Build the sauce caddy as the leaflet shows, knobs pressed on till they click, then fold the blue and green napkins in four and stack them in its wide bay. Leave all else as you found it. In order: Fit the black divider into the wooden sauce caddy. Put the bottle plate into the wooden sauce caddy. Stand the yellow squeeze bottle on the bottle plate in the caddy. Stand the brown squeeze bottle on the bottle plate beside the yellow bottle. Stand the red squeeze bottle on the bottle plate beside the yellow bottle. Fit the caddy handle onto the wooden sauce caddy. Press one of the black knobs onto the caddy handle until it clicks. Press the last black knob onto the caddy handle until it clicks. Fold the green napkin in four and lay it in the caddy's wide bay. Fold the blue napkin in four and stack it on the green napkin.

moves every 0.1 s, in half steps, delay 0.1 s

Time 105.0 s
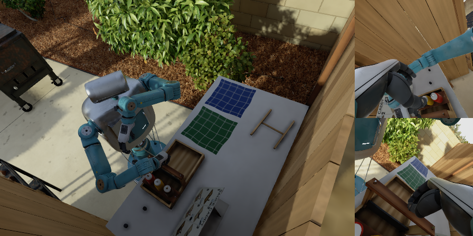C553 R440773373500600501560500580000t517541622i521554623m504558624e368761346 L406726382501600499530500595061t515491624i521416626m504416626e462708449

Rt499499501i500500501m500500501
R500496500t499493501i500507501m500505500
R500482500t500493501i500508501m500506501
R500468500t500494501i500506500m500504500
R500464500t500492500i500507500m500507500
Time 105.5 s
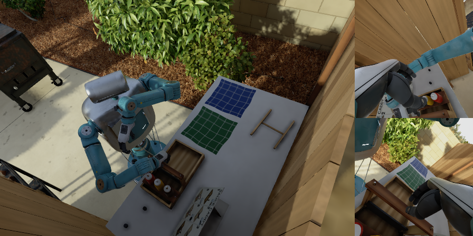C553 R440770373500600501560499580019t515530624i521564625m504564625e369759346 L406726382501600499530500595061t515491624i521416626m504416626e462708450

R500470500t500491500i500509500m500509500
R500484500t500492500
hold
hold
hold
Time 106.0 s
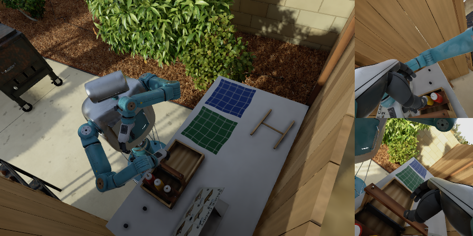C553 R440766373500600501560500580037t515521624i521573625m504573625e370757345 L406726382501600499530500595061t515491624i521416626m504416626e462708450

hold
Rt500498501i500503501m500501500
Rt500490502i501512502m500507501
Rt500478501i502521501m501519502
Rt500474499i502523499m502527500
Rt500477497i502520497m502525499
hold
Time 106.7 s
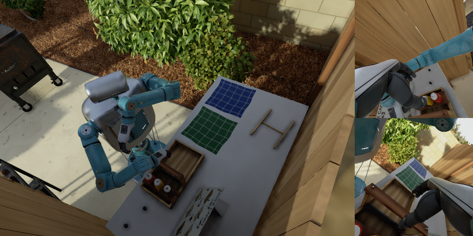C553 R440766373500600501560500580091t515494625i523600626m506600626e370757345 L406726382501600499530500595061t515491624i521416626m504416626e462708450

hold
Ri500502499
hold
hold
hold
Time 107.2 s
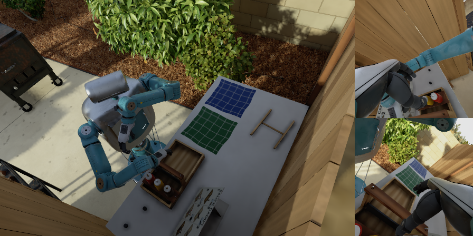C553 R440766373500600501560500580096t515488623i524606624m506606626e370757345 L406726382501600499530500595061t515491624i521416626m504416626e462708450

R485500481500514500500t500503501i500497501m500497499
R467500460500532500500t500507501i500493501
R444500436500550500500t500508501i500491501m500496500
R431500421500562500500t500508500i500491500m500493500
R426500413500570500500t500505500i500494500m500488500
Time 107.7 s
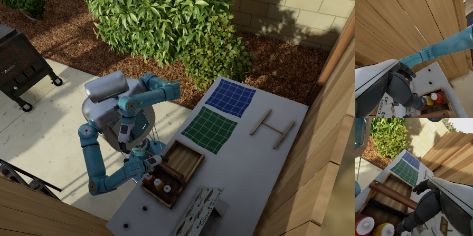C553 R430766361500600501583500556087t515497624i524596625m506601625e354758340 L406726382501600499530501595061t515491624i521416626m504416626e462708450

R422500409500572502500t500507500i500493500m500488500
R422500409500572502500t500510500i500494500m500488500
R422504409500572500500t500513500i500492500m500488500
R424518411500572500500t500512500i500489500m500488500
R427538417500566502500t500501500i500498500m500499500
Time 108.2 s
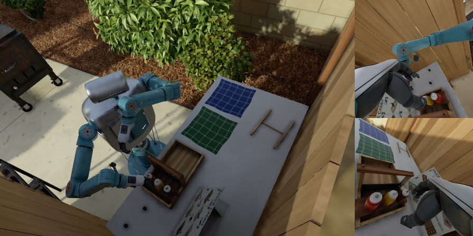C553 R409767337500600501600500493056t515512624i524584625m506581625e324756339 L406726382501600499530501595061t515491624i521416626m504416626e462708450

R446572436500550502500t500506500i500495500m500498500
R467602460498532500500t500502500i500496500m500496500
R485620483498514500500t500504500i500495500
R494624496t500504500i500495500m501496500
R500622500t500504500i500496500e483524515
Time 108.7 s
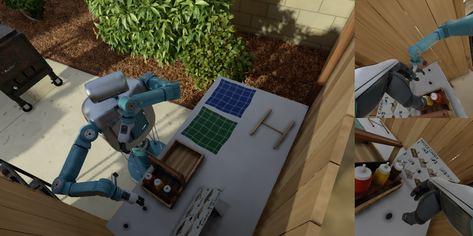C553 R401793327500600500594500467046t515516624i524577625m506576625e308759344 L406726382501600499530501595061t515491624i521416626m504416626e462708450

R500614500500500500500t500504500i500498500m500498500
R500590500t501510499i500495500m500494499
R500566502t500501500i500499500m500499500
R500534502m500501500
hold
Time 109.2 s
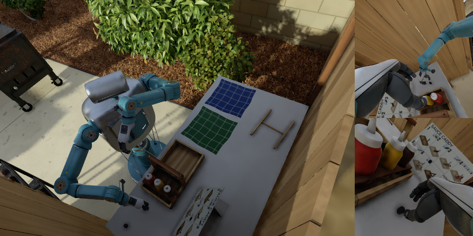C553 R401814327500600500594500467037t515521624i524574625m507573625e307765347 L406726382501600499530500595061t515491624i521416626m504416626e462708450

hold
R500500500t500499500
hold
R500514498
R500538494
R500556494
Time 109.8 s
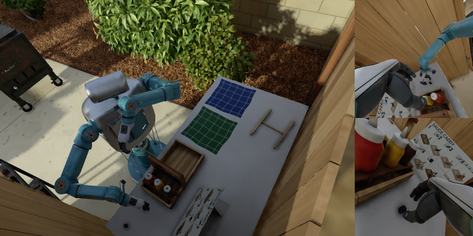C553 R401818327500600500594500467040t515520624i524574625m506574625e307766347 L406726382501600499530501595061t515491624i521416626m504416626e462708450

R500560496
R500546500
R500522500
R500506500
hold
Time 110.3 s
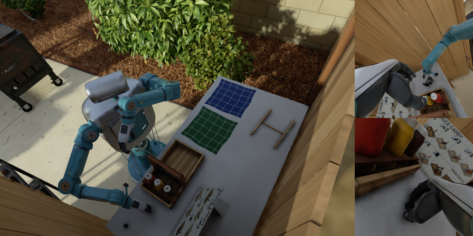C553 R401827326500600500594500467040t515519624i524574625m506574625e308770349 L406726382501600499530501595061t515491624i521416626m504416626e462708450

hold
Rt500503500i500498500m500498500
Rt500505500i500495500m500495500
Rt500505500
Rt500504500i500495500m500495500
Rt500504500i500496500m500495500
Rt500504500i500496500m500495500
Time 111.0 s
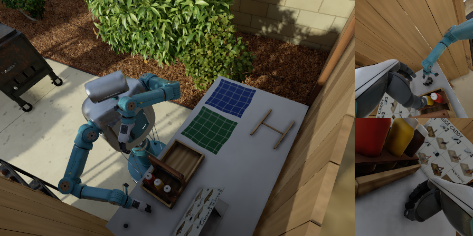C553 R401827326500600500594500467028t515525624i524568625m506568625e308770349 L406726382501600499530500595061t515491624i521416626m504416626e462708450

Rt500504500i500495500m500495500
Rt500504500i500495500m500495500
Rt500504500i500495500m500495500
Rt500504500i500495500m500495500
Rt500501500i500499500m500499500
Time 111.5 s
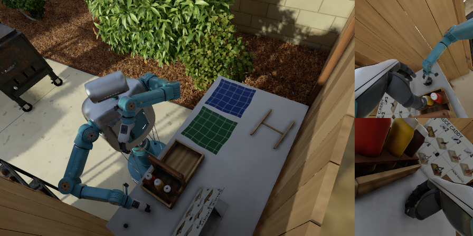C553 R401827326500600500594500467017t515529625i524562626m506561626e308770349 L406726382501600499530500595061t515491624i521416626m504416626e462708450

Rt500507498i500498499m500498498
Rt501514496i499496498m500495497
Rt501517495i499493498m499493497
R500496500
R500474500i499492498m499492497
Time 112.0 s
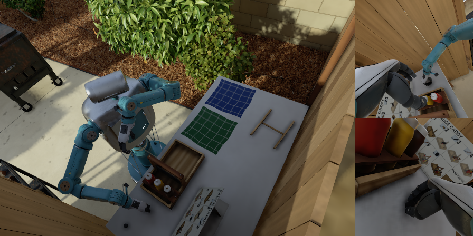C553 R401827326500600500594500467015t515532624i524561625m506561625e308770349 L406726382501600499530500595061t515491624i521416626m504416626e462708450

R500452500
R500442500
R500446500
R500464500
hold
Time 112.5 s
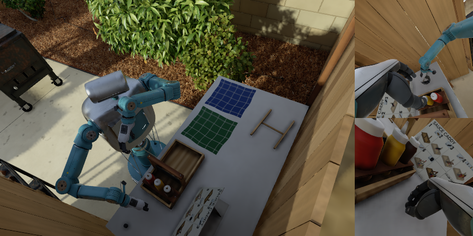C553 R401815326500600500594500467014t515531624i524560625m506560625e307765347 L406726382501600499530500595061t515491624i521416626m504416626e462708450

hold
hold
R520490499
R544478501
R568466502
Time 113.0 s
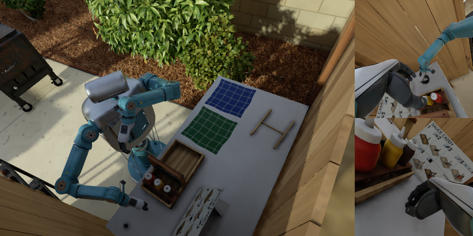C553 R404813326500600500594500467014t515531624i524560625m506560625e311767346 L406726382501600499530500595061t515491624i521416626m504416626e462708450

R584456502
R598448500
R604444503
R604442505
R602440509500500502500
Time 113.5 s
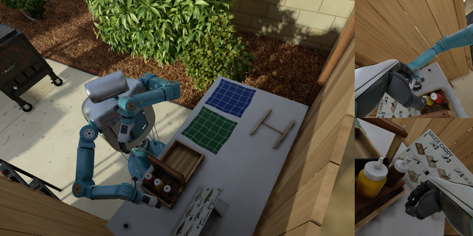C553 R427801327500600501594500467014t515531624i524560625m506560625e339771343 L406726382501600499530500595061t515491624i521416626m504416626e462708450

R595438520
R590432534
R577430549
R566426562
R553428574
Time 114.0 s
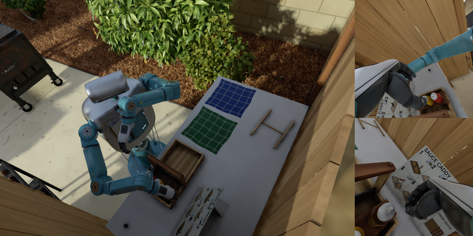C553 R451783335499600501594502467014t515531624i524560625m506560625e364763345 L406726382501600499530500595061t515491624i521416626m504416626e462708449

R545428581
R539436581t502515495i498492497m500493497
R535450574e551466519
R525488552
R512522527
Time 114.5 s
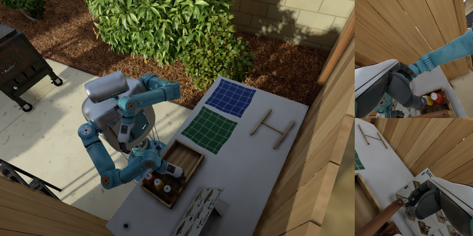C553 R462767355499600500594501467014t515531624i524560625m506560625e378756350 L406726382501600499530500595061t515491624i521416626m504416626e462708449

R503526508
hold
R500502500
hold
hold
R500502500500500504500
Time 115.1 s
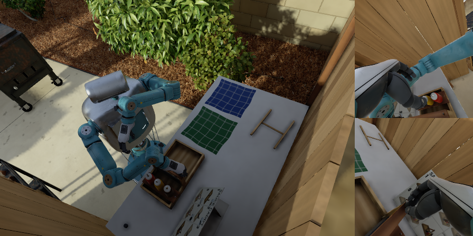C553 R463771357499600501594501467014t515531624i524560625m506560625e378758351 L406726382501600499530501595061t515491624i521416626m504416626e462708449

R502508500497500510500
R502508500495500510500
hold
R500502498
R500508500
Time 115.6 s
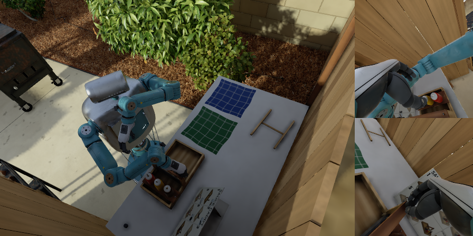C553 R463773357494600499594505467014t515531624i524560625m506560625e380756352 L406726382501600499530500595061t515491624i521416626m504416626e462708449

R500512500
R500512500
R500512500
R500512502
R500512502
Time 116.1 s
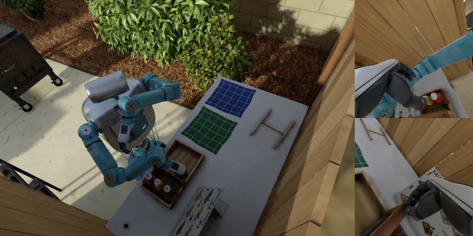C553 R463775357494600498594505467014t515531624i524560625m506560625e379758352 L406726382501600499530500595061t515491624i521416626m504416626e462708449

R500512502
R500500500
hold
hold
hold
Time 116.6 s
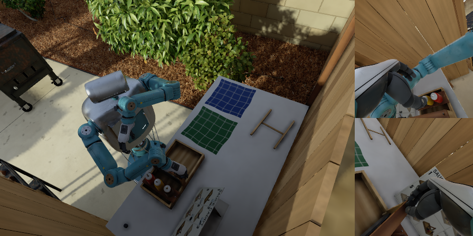C553 R463776357494600499594505467014t515531624i524560625m506560625e379758352 L406726382501600499530500595061t515491624i521416626m504416626e462708449

hold
hold
R500508502
R500516502t503524491i498488496m500489496
R500522502t504531487i497485494m500486494
R500524502
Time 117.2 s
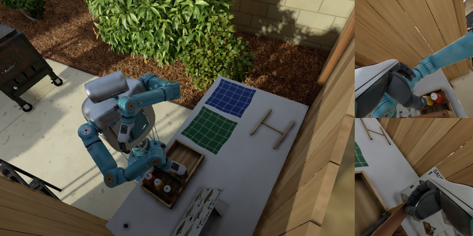C553 R463777357495600498594504467013t515532624i524559625m507560625e379759352 L405726382501600499530501595061t515491624i521416626m504416626e462708449

R500524500m499486494
R500522502502500504500
Ri498487495
R500520502
R498508502
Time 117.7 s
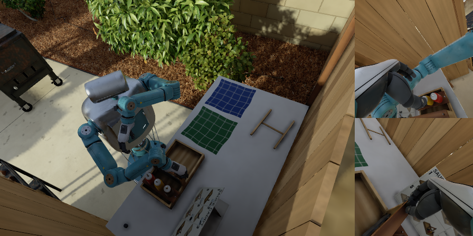C553 R463777357495600498594504466012t515532624i523558624m507560624e379759352 L405726382501600499530500595061t515491624i521416626m504416626e462708449

R500498502
R500496502
hold
hold
R500496502t502516495i499493498m499492497
Rt501500500i500499500m500499500
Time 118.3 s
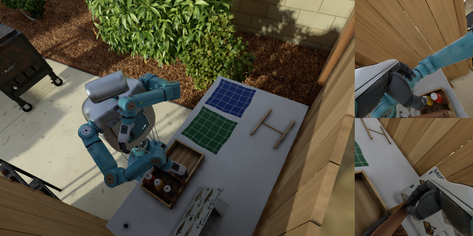C553 R463777357493600499594506466013t515532624i523559625m507560625e379759352 L406726382501600499530500595061t515491624i521416626m504416626e462708449

R500496502t500499500i500501500m500501500
Rt500499500i500501500m500501500
Rt500499499i500502499m500502499
Rt500498499i500502499m500502499
Rt500494500i500508500m500507500
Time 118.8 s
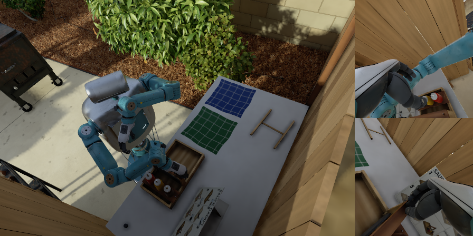C553 R463776357493600499594506467019t515529624i524562625m507563625e379759352 L406726382501600499530500595061t515491624i521416626m504416626e462708450

R500494500m500508500
R500474498t500497501i500505501m500505500
R499454492t500498500i500502500
R493448461i500501500
R487456425t500498500i500502500m500501500
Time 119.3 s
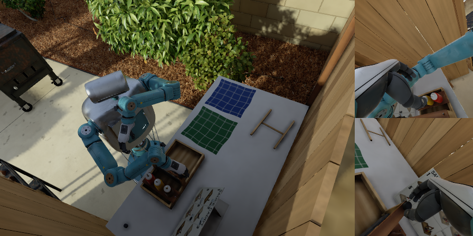C553 R462769356493600499594506467031t515524624i524569625m507571625e380754351 L406726382501600499530501595061t515491624i521416626m504416626e462708450

R481476393
R478492376500500498500t500498500i500503500m500502500
R472500372
R466500374t500498500i500502500m499502500
R452500381
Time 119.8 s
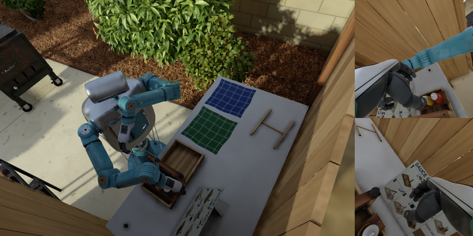C553 R456765326494600499594506467036t515521624i524573625m507573625e374748346 L406726382501600499530501595061t515491624i521416626m504416626e462708449

R431500391498500498500t500498500i500501500
R407502414i500501500m500501500
R390502437500500496500e406516466
R378500464
R371500485
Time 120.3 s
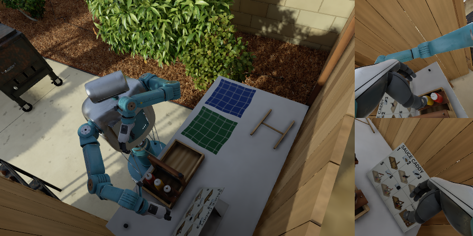C553 R434765303496600499594503467040t515520624i524574625m506574625e354750338 L406726382501600499530501595061t515491624i521416626m504416626e462708449

R368500499502500498500
R367500503
R367500505502500498500
R369504505502500498500
R371516506502500498500
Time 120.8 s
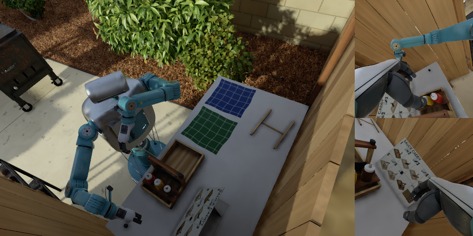C553 R399765303499600499594501467040t515519624i524574625m506574625e320753339 L406726382501600499530501595061t515491624i521416626m504416626e462708450

R377532504502500498500e355454547
R406566504e368424553
R438598504
R470620502
R490628499
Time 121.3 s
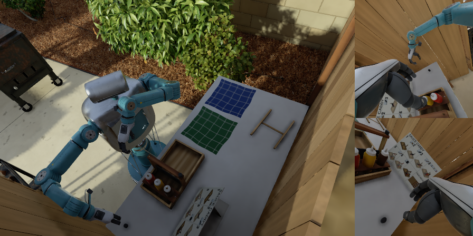C553 R375781304499600499594500467040t515519624i524574625m506574625e292737349 L406726382501600499530501595061t515491624i521416626m504416626e462708450

R498628500
R498620500
R500596502
R500570500
R500538500
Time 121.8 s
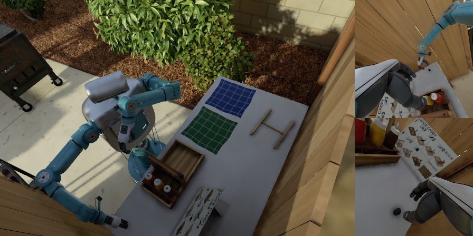C553 R374811304500600500595500467040t515519624i524574625m506574625e294746349 L406726382501600499530500595061t515491624i521416626m504416626e462708449

hold
hold
hold
R500526500
R498554502
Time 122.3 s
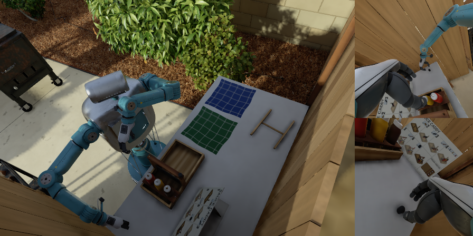C553 R374816304500600500595500467040t515519624i524574625m506574625e294748349 L406726382501600499530501595061t515491624i521416626m504416626e462708449

R498566502
R500558500
R500534500
R500512502
R500502500500502500500
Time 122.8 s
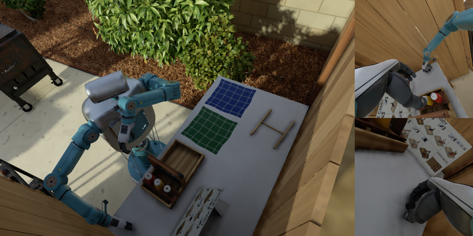C553 R374827304500600500595500467040t515519624i524574625m506574625e296756349 L406726382501600499530500595061t515491624i521416626m504416626e462708449

R500500500
hold
Rt501503500i500498500m500497500
Rt501505500i500495500m500495500
hold
Rt500504500i500495500m500495500
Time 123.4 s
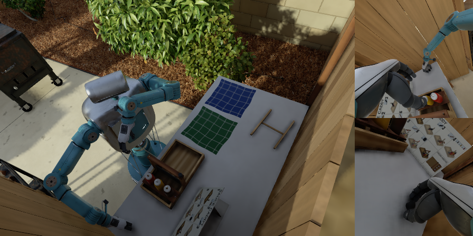C553 R374827304500600500594500467033t515523624i524571625m506571625e296756349 L406726382501600499530500595061t515491624i521416626m504416626e462708449

Rt500504500i500495500m500495500
Rt500504500m500495500
Rt500504500i500495500m500495500
Rt500504500i500495500m500495500
Rt500504500i500495500m500495500
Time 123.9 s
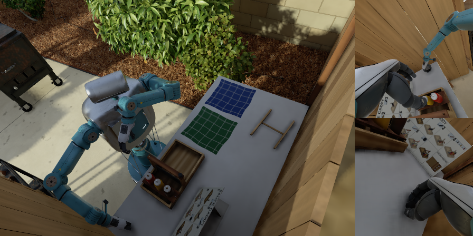C553 R374827304500600500594500467020t515528624i524564625m506563625e296756349 L406726382501600499530500595061t515491624i521416626m504416626e462708449

Rt500504500i500495500m500495500
Rt500499500i500495500m500500499
Rt500501500i500499500m500498499
Rt500508498i499498499m500496498
Rt501515496i499496498m500494498
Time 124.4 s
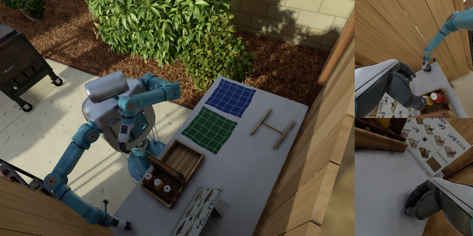C553 R374827304500600500594500467017t515528625i524559626m506561625e296756349 L406726382501600499530500595061t515491624i521416626m504416626e462708449

R500496500
R500476500m500494498
R500452500m500493498
R500442500i499495498
R500446500
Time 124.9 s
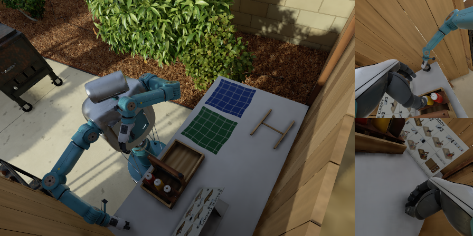C553 R374821304500600500594500467014t516531624i524559625m507561626e295750349 L406726382501600499530500595061t515491624i521416626m504416626e462708449

R500466500m499493497
Rt501513496
Rm499492497
Rt501514496i498495499
Rt500514496
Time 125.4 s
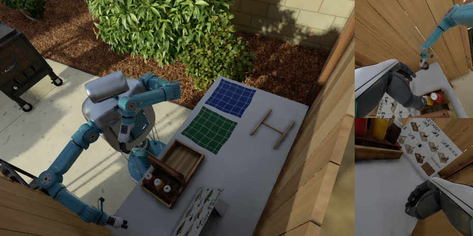C553 R374815304500600500594500467014t516531624i524559625m506560626e294747349 L406726382501600499530500595061t515491624i521416626m504416626e462708449

R505494510500496500500i499494498 L509504509
R514482527500492500500i499493498 L526512524496498502500
R525468548498488500500t500515495m500492496 L549522545494494502500
R535456570498482502500 L570530565492492501500
R543448585498476502500 L583538578490492503500
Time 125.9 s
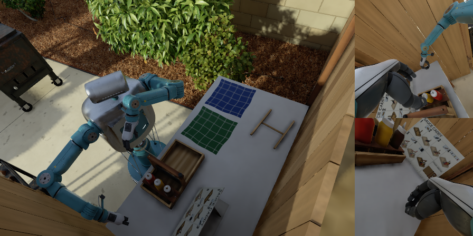C553 R378810311500600499596500473014t516531624i524559625m506560626e293744349 L413729388500600496528504596061t515491624i521416626m504416626e473713458

R546444593500474502500t500516495 L589542582490492503500
R548444595500474502500 L591542584490490503500e570556619
R548442595498474502500 L591542584490490503500e558558630
R548442595498476502500 L591542586490492503500e541558639
R548442595500476504500 L591542584490492501500
